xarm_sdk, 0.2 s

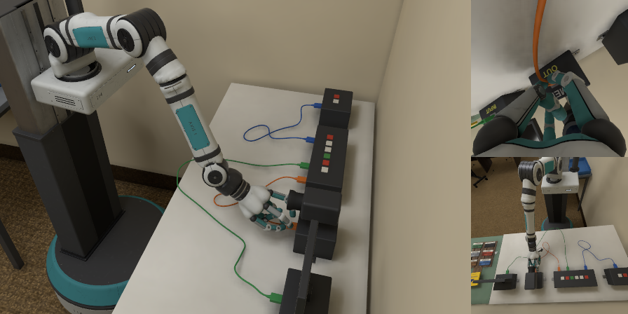R 796 -133 49, 78 9 -61, 61 7 79, 49, tips 0 28 100, 9 -5 146, 20 28 147, -20 28 147, -9 -5 146. Base. Camera 971 -944 1012, -28 70 -66, 93 37 0
arm.set_servo_cartesian([795.9, -133.3, 49.2, 127.9, -0.1, 96.8])
arm.set_gripper_position(263)
arm.move_thumb(0.0, 28.0, 100.2)
arm.move_index(8.5, -4.6, 145.9)
arm.move_middle(20.1, 28.2, 147.0)
arm.move_ring(-20.4, 28.0, 146.8)
arm.move_little(-8.8, -4.8, 146.2)
base.move(0.0, 0.0, 0.0)

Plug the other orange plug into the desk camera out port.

arm.set_servo_cartesian([805.9, -130.7, 51.8, 127.0, 0.0, 97.0])
arm.move_thumb(0.0, 27.5, 100.0)
arm.move_index(-7.2, 5.8, 136.2)
arm.move_middle(20.2, 28.2, 146.9)
arm.move_ring(-20.1, 27.3, 146.8)
arm.move_little(6.1, 7.6, 136.4)
base.move(0.1, 0.0, 0.0)
